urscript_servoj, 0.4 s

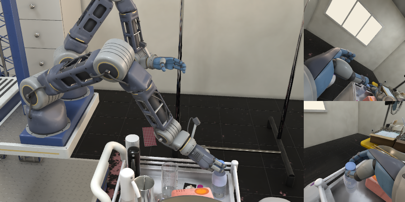R joints 25 56 23 107 20 -44 35, 837 -217 152, 68 36 -64, 47 -88 0, 23, tips 13 19 104, 20 55 105, 5 55 105, -8 36 47. L joints 22 30 0 140 -52 -85 96, 653 116 364, 39 -92 0, -92 -39 -3, 71, tips 12 2 105, 18 -82 105, 3 -82 105, -11 -82 102. Torso joints 287. Camera 714 -1183 913, -10 87 -48, 99 12 0
servoj([0.4407, 0.9832, 0.4022, 1.8590, 0.3410, -0.7662, 0.6044]) # right
rq_move(182) # right
set_thumb([0.013, 0.019, 0.104]) # right
set_index([0.020, 0.055, 0.105]) # right
set_middle([0.005, 0.055, 0.105]) # right
set_ring([-0.008, 0.036, 0.047]) # right
servoj([0.3841, 0.5262, 0.0034, 2.4472, -0.9106, -1.4807, 1.6777]) # left
rq_move(29) # left
set_thumb([0.012, 0.002, 0.105]) # left
set_index([0.018, -0.082, 0.105]) # left
set_middle([0.003, -0.082, 0.105]) # left
set_ring([-0.011, -0.082, 0.102]) # left
set_torso([0.287])

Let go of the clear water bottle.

servoj([0.4369, 0.9872, 0.4013, 1.8530, 0.3436, -0.7655, 0.6031]) # right
rq_move(175) # right
set_thumb([0.013, 0.017, 0.104]) # right
set_index([0.020, 0.057, 0.105]) # right
set_middle([0.005, 0.057, 0.105]) # right
set_ring([-0.008, 0.035, 0.047]) # right
rq_move(28) # left
set_thumb([0.012, 0.003, 0.104]) # left
set_ring([-0.010, -0.083, 0.102]) # left
